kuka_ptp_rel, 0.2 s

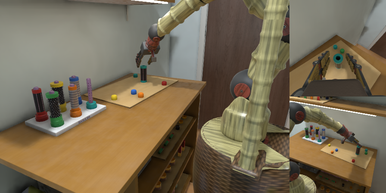R joints 11 -22 62 83 -60 21 74, 657 -205 132, 62 -43 -66, -57 -82 0, 59. Torso joints 20. Camera -102 790 390, 57 -74 -36, -80 -60 -1

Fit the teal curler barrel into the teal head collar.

PTP_REL {A1 0.29, A2 -0.57, A3 5.51, A4 -3.09, A5 -4.39, A6 -1.06, A7 4.50}
